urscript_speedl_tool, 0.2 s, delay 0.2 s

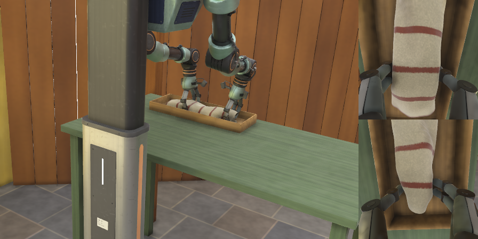R 253 625 1834, -17 98 10, 53 0 85, 58, tips 0 -38 146, 12 37 147, -12 37 146. L 87 630 1934, 9 99 -6, -53 0 -85, 66, tips 0 42 146, 12 -41 147, -12 -41 147. Base. Camera 660, 2 34 94, 100 -6 0

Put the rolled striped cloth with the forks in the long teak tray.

speedl(in_tool([0.002, 0.001, -0.013, -0.03, 0.05, -0.01]), a=5) # right
rq_move(109) # right
set_thumb([0.000, 0.000, 0.000]) # right
set_index([0.000, 0.000, 0.000]) # right
set_middle([0.000, 0.000, 0.000]) # right
speedl(in_tool([0.005, -0.003, -0.011, 0.00, 0.04, 0.00]), a=5) # left
rq_move(65) # left
set_thumb([0.000, 0.036, 0.000]) # left
set_index([0.000, -0.015, 0.000]) # left
set_middle([0.000, -0.025, 0.000]) # left
set_base([0.000, 0.000, 0.00])
